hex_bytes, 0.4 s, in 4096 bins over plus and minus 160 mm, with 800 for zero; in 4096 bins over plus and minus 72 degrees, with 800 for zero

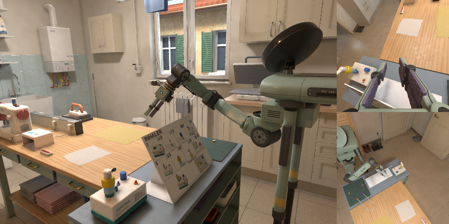R -103 260 1061, -64 77 1, 29 23 93, 31. Base. Camera 1382, -1 24 97, 100 3 0

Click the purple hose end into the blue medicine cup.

800800800800800800BE28CA5F4824
